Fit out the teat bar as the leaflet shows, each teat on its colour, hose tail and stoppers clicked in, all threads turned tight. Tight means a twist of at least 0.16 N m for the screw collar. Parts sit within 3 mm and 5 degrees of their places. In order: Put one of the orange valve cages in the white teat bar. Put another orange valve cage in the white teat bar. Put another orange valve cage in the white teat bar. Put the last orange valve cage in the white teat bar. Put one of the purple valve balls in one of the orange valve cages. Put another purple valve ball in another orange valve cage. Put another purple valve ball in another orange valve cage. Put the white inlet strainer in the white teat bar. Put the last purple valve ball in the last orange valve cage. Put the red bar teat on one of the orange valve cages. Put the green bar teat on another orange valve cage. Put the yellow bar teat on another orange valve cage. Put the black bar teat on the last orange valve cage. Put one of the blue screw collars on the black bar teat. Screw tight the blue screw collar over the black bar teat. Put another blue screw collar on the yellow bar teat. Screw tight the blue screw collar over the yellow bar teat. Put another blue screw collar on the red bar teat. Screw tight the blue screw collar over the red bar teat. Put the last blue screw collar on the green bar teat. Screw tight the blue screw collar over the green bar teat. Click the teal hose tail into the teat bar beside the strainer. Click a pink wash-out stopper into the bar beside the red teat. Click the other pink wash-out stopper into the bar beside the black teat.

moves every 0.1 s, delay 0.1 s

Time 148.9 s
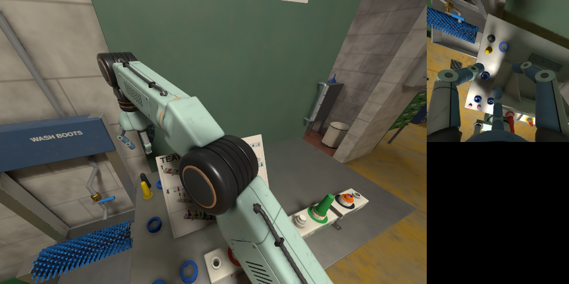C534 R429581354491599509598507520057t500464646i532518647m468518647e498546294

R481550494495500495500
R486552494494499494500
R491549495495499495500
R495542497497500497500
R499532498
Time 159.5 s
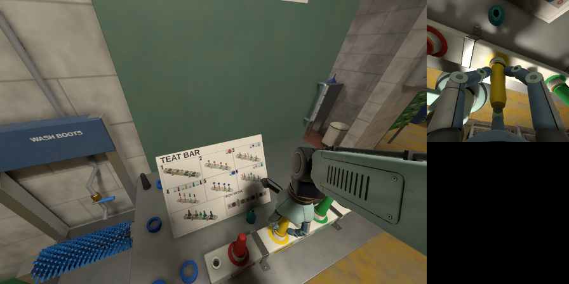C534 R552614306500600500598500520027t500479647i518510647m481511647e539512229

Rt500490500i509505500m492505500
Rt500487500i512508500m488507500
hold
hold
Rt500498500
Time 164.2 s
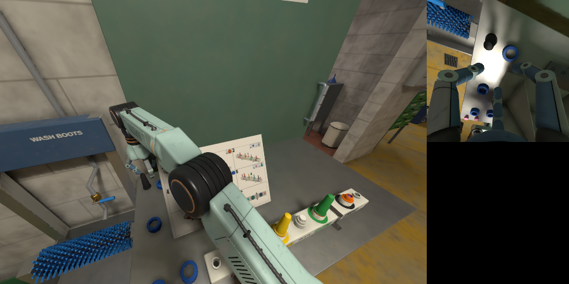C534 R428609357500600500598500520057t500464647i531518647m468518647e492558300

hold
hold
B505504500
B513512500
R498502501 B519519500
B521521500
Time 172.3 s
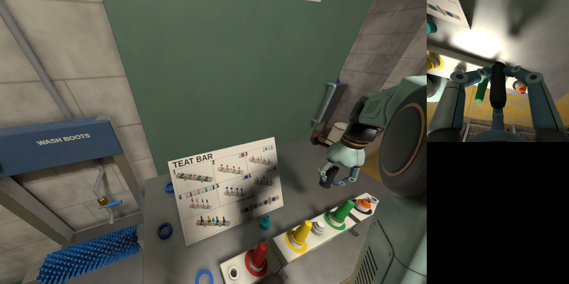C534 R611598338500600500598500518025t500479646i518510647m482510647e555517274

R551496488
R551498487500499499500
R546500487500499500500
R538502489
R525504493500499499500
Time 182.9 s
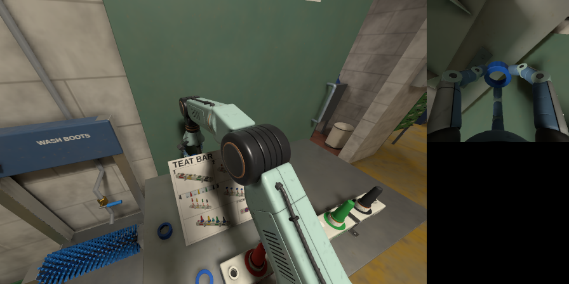C534 R480609385500600499453500588044t500471646i525515646m473516646e521544308

R546480526501517500500
R546482524500516499500
R548482522500515499500
R550483520500514500500
R551484516501512500500
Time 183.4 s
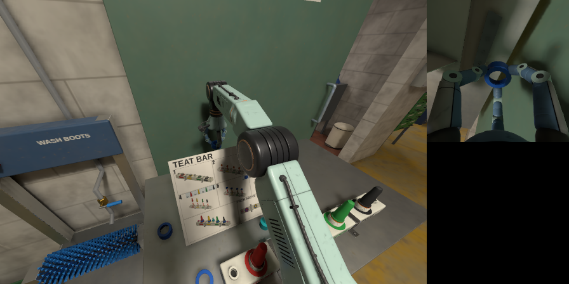C534 R509597399500600500484500599044t500471646i525515646m473516646e531550316

R551485513502510500500
R552486508501506500500
R554488503i473486486
R556490498500497499500
R554492493499492499500
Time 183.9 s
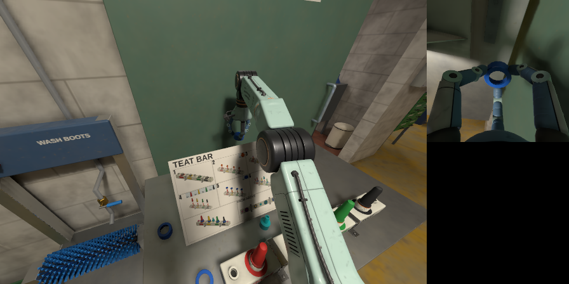C534 R535591403499600501493499600044t500471646i525515646m472516646e544549318

R553495487499486499500
R552498483499482499500
R551499477499478499500
R550500474500474499500
R548500472500472500500
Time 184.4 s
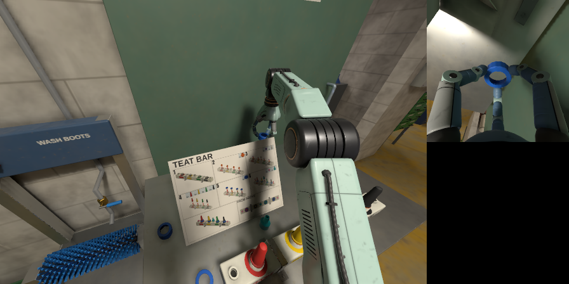C534 R566589393500600500457500590044t500471646i525515646m472515646e554537307

R547501469499471500500
R546501467499471499500
R544501467500471499500
R543500466500472499500m528486487
R544499464499472499500
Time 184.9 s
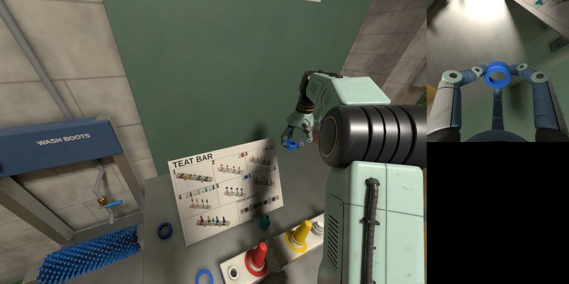C534 R589590378499600501420499560044t500471646i525515646m472515646e559527294

R542498463499473499500
R542497463500474500500
R541497463500476500500
R541497462499476499500
R540497463499477499500
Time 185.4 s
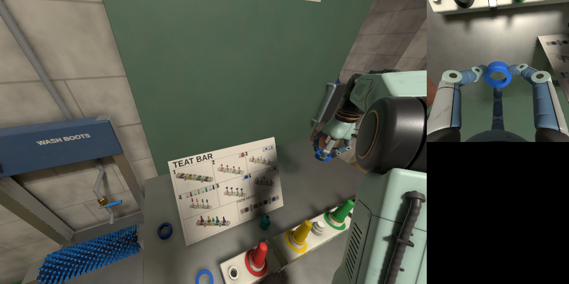C534 R615588355499600501401499511044t500471646i525515646m473516646e563522285

R540497463499478499500
R540499461499478499500
R539501462500479500500
R534505466500482500500
R528508473499486499500
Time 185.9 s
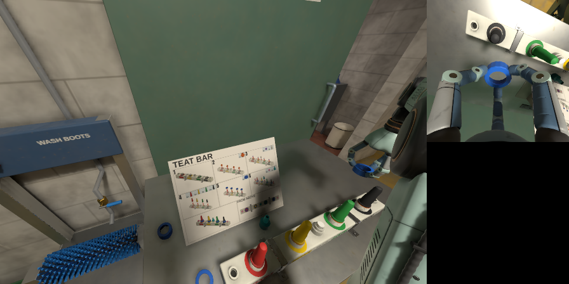C534 R634588337499600501403499476044t500471646i525515646m473516646e569521280

R517510483499491499500
R508511492
R503507497
hold
hold
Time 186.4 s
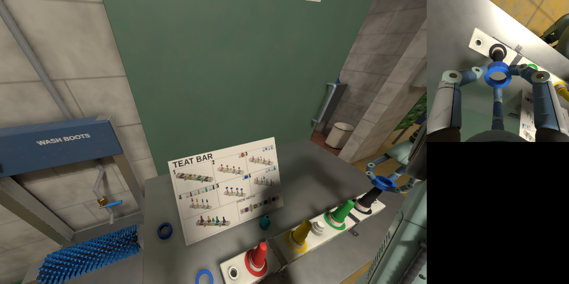C534 R641593331500600500406500465044t500471646i525515646m473516646e571521279

R500500500500499500500
hold
hold
R500509501
R501520501m528486486
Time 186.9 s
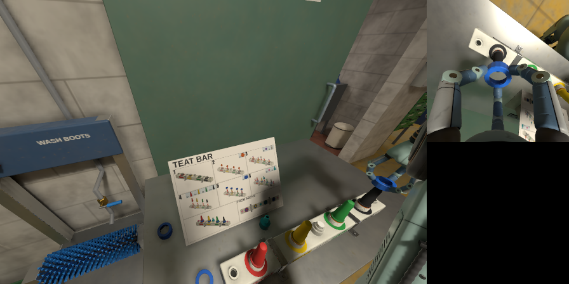C534 R641594331500600500407500464044t500471646i525515646m473516646e571521279

R501530500
R500537500
R500538500
R500534500
R500527500
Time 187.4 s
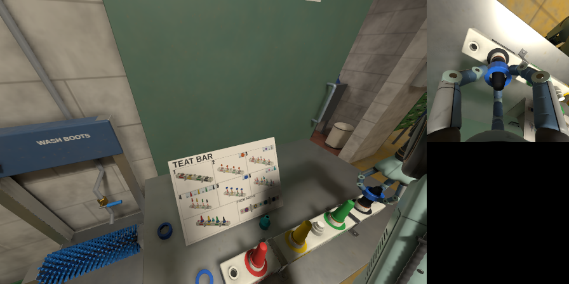C534 R641612331500600500407500464044t500471646i525515646m473516646e574523282

R500520500
R500514500
R500509500
R500504500
hold
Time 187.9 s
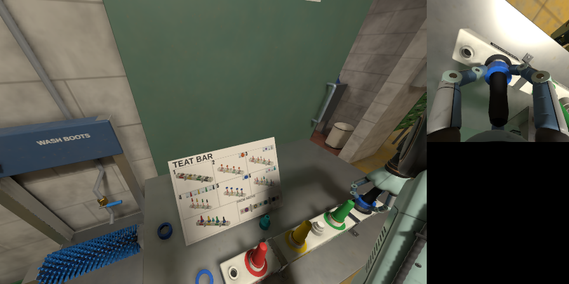C534 R641619331500600500407500464043t500471646i526515647m474516645e575524284

Rt500519492m526487488
hold
R500502501499502500500
R499502501499514500500
R499502501500528499500
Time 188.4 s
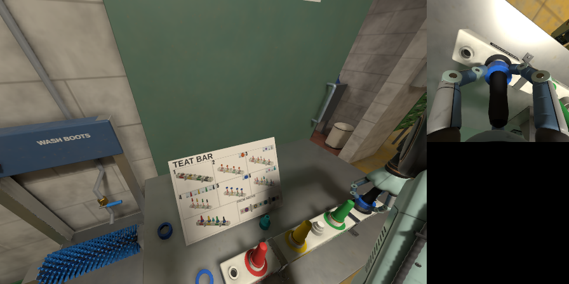C534 R641619331500600500404500473043t500471646i527514647m475516645e575524284

R499502500500542500500i470488485m524486488
R499502500500553500500
R499502500499559500500
R499502501499560500500
R499503501500560501500
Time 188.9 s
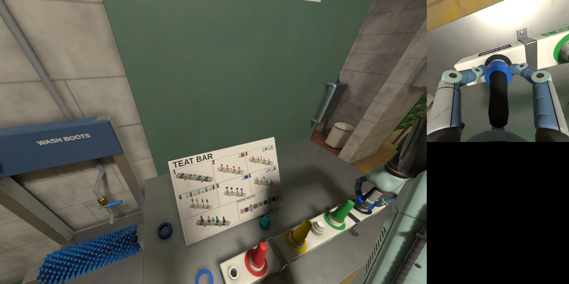C534 R641619330501600500423500563043t500471646i527514647m475516645e575524284

R499502501500559501500i469488484
R499502501500560500500
R499502501500560500500
R499502501500561501500
R499502502500560501500
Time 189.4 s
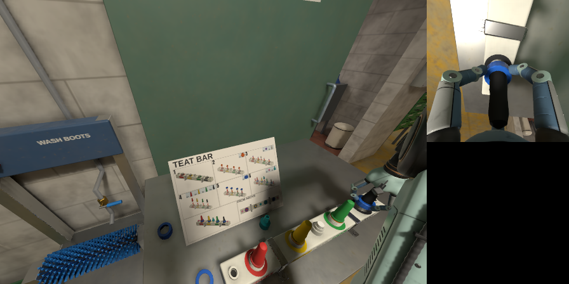C534 R641619330500600500522500598043t500471646i526515646m474515645e575524284

R499502502501560500500
R499502502501561500500
R500502502501561501500
R500502501501559501500
R500502501501560500500
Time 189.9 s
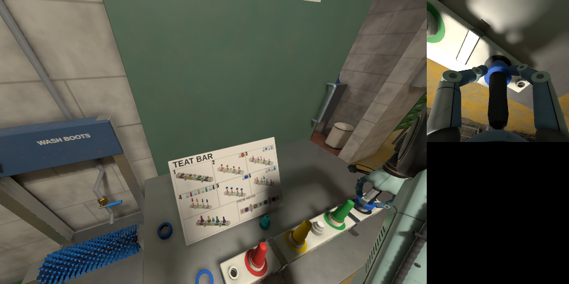C534 R640619331500600500597500523043t500472645i525516646m473515645e575524284

R500502501501559500500
R500502501501560500500
R501502501501561501500
R501502501501560501500
R500502500501560500500
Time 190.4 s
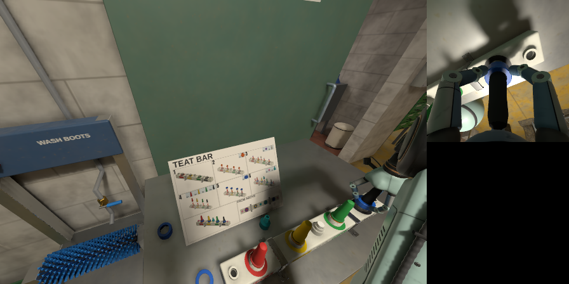C534 R641619331500600500565500424043t500472645i525516646m473516645e575524284

R500502500500561500500i472485485m527487489
R500502500500561500500
R500502500500561499500
R500502500501559499500
R499502500501552500500
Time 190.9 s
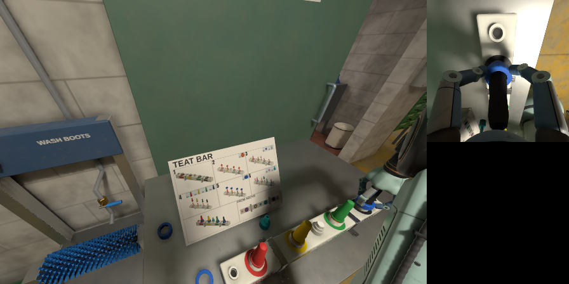C534 R641620331500600500461500408043t500472645i526515647m474517645e575524284

R499502500500542500500
R499502501500524500500i470487485m525486489
hold
hold
hold
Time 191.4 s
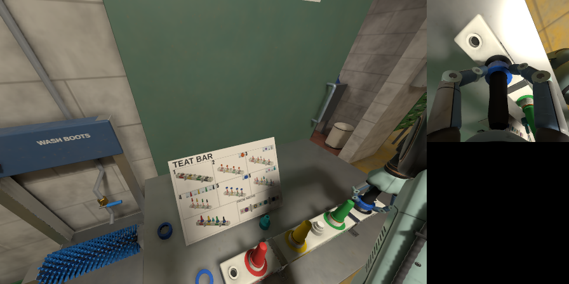C534 R641620331499600501428500430043t500472645i526515647m474517645e575524284

R500500500
Ri469488484m524486489
hold
hold
R500500500
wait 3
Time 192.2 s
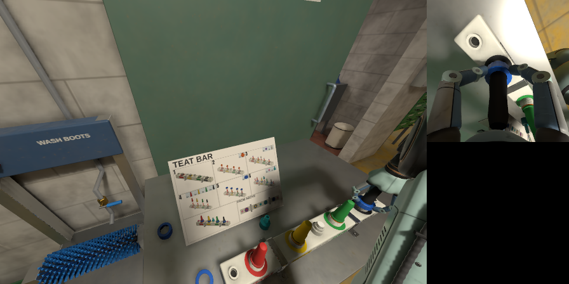C534 R641619331499600501428500430043t500472645i525516646m473516645e575524284

R499501501500498500500t500513495i477490490m519491493
R499502501499496499500t500504499i493497498m506497499
R499502501499493499500t500499500i501500500m499501500
R499502500500487499500t500497500i503501500m498502500
R499502500500472500500t500496500i503502500m496502500
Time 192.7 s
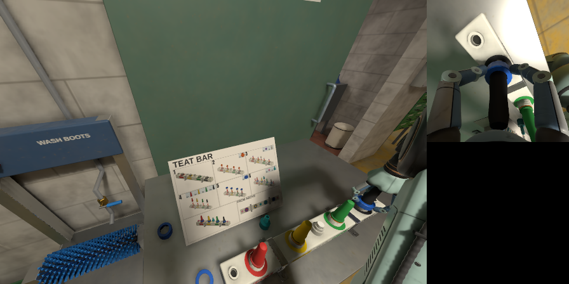C534 R641620331500600500437500422048t500469646i528517647m472517645e575524284

R500501500500457500500m497502500
R500500500500447500500t500498500m499500500
R500500500500442500500t500498500i502501499
R500500500500441500500t500497501i502501500m499500501
R500500500500440500500
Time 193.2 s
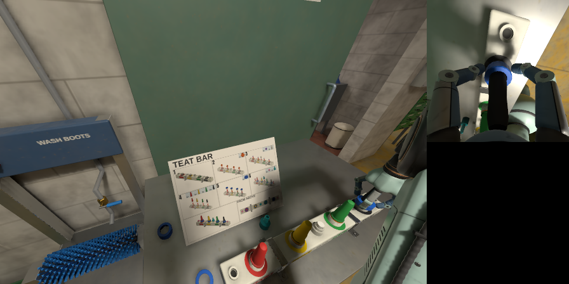C534 R641620331500600500538500408056t500464646i531519647m469518646e575524284

R500500500500441500500i501500500
R500500500500440500500t500499500
R500500500500441500500
R500500500500441500500
R500500500499441500500
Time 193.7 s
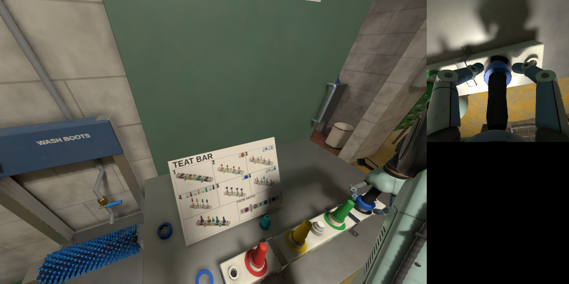C534 R641620331500600500600500494058t500463647i532519647m468519646e575524284

R500500500499442500500
R500500500500441500500
R500500499500440500500
R500500500500440500500
R500500500499441500500
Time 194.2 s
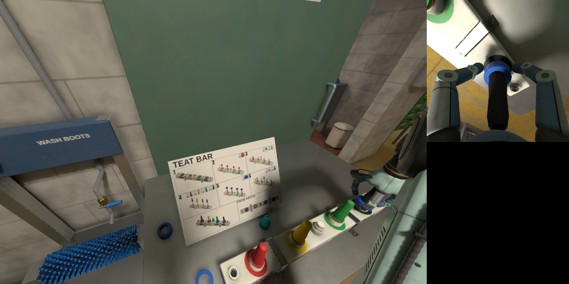C534 R641620331500600500559500581058t500463647i532519647m468519646e575524284

R500500500499441500500
R500500500500440500500
R500500500500440500500
R500500500499440500500
R500500500499441500500
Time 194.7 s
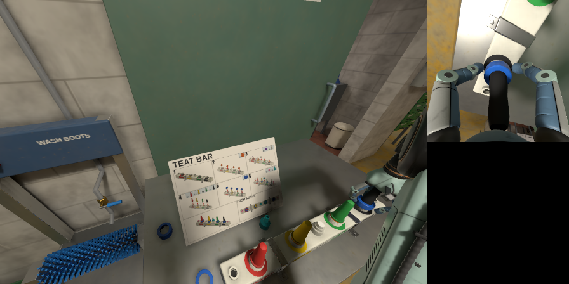C534 R641620331500600500444500583058t500463647i532519647m468519646e575524284

R500500500500441500500
R500500500500441500500
R500500500500441500500
R500500500500440500500
R500500500500443500500
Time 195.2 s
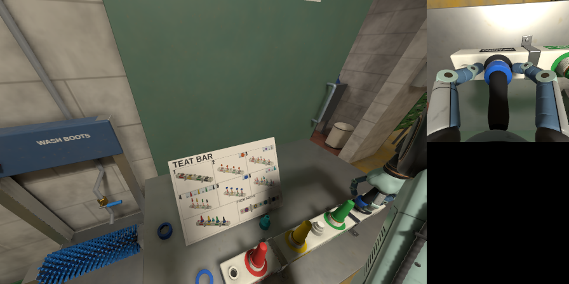C534 R641620331500600500400500498058t500463647i532519647m468519646e575524284

R500500500499461500500
R500500500499482500500
hold
R500500500
hold
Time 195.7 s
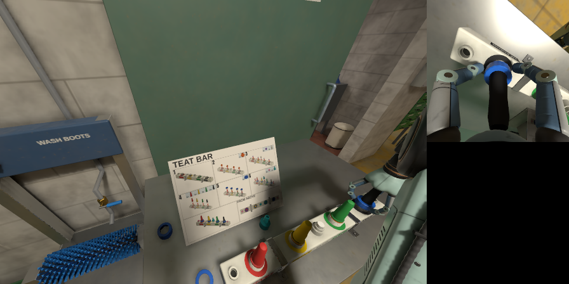C534 R641620331500600500407500462058t500463647i532519647m468519646e575524284

hold
R500500500501503500500t500505500i496497500m504498500
R500500500501508500500
R500500500500518500500t500505500i496497500m504498500
R500500500500530500500t500505500i496498500m504498500
R500500500500544500500t500501500i499500500m504498500
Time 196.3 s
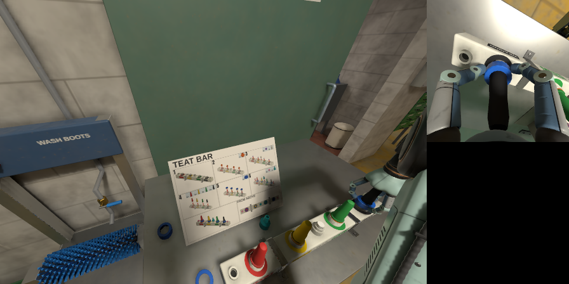C534 R641620331500600500400500497048t500469647i528516647m473517647e575524284

R500500500500554500500t500504499i495498499m504497499
R500501500500559500500t500512496i484492494m514491494
R500501500500561500500t500520492i475486488m523485488
R500500500500559500500t500522490i472485485m526484486
R500500500500558500500t500522491i473485486
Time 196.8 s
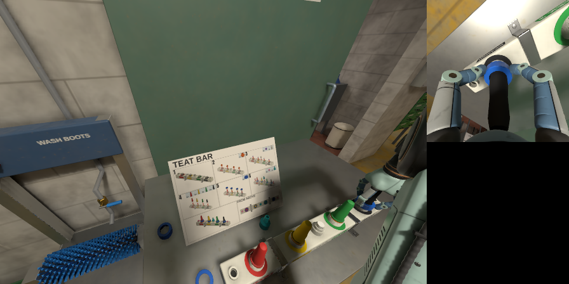C534 R641620330500600500442500581044t500470646i527515646m474516646e575524284

R500500500501559500500t500521491m525484487
R500499501501559500500
R500499501500561500500
R500500501500559500500
R500500501501560500500
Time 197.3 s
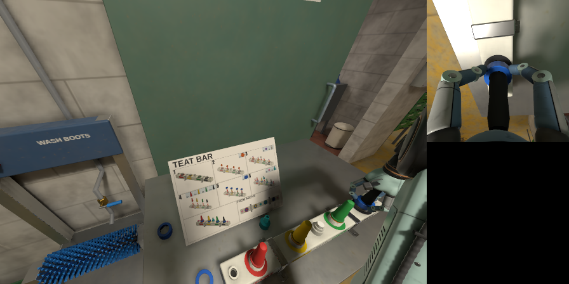C534 R641621331500600500557500582044t500470646i526514646m474516646e575524284

R500499500501559500500
R500499500500559500500
R500500501500560500500
R500500500501559500500
R500499500501560500500
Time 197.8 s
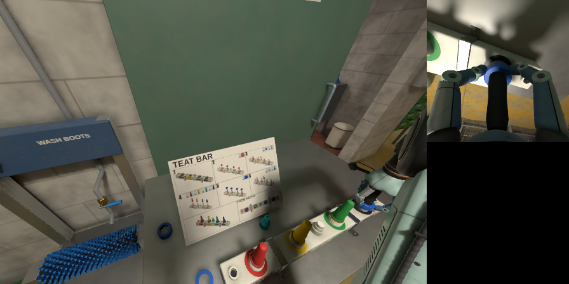C534 R641621330500600500599500485044t500470646i526515646m474516646e575524284

R500499500500560500500
R500500500500559500500
R500500501500559499500
R500499500500559499500
R500499500500559500500
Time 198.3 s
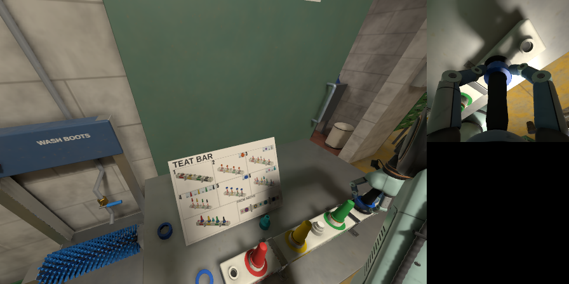C534 R641621331500600500541500409044t500470646i526515646m474516646e575524284

R500500500500559500500
R500500500500560500500
R500499500500557500500
R500499500500547500500
R500499500500536499500
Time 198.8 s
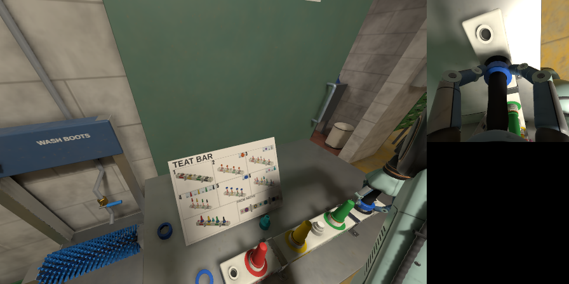C534 R641621330500600500437500422044t500470646i526515646m474516646e575525284

R500499500500519499500
hold
Ri474486487m525483487
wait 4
R500498501
hold
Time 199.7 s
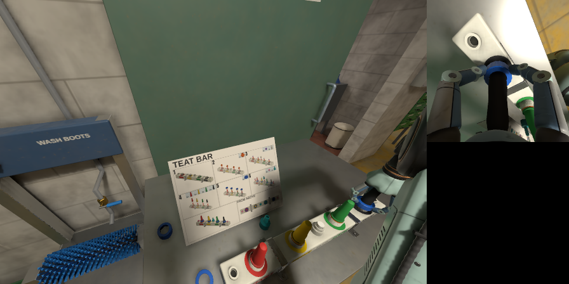C534 R641621331500600500429500429044t500470646i526515646m474516646e575525284

hold
R500498500500498500500t500511497i486492495m513491495
R500498500500496500500t500499500i499500500m501500500
R500499500500493500500t500498500i502501500m498501500
R500499501500487500500t500496500i503501500m497502500
R500499501500472500500t500496500i504501500m497502500
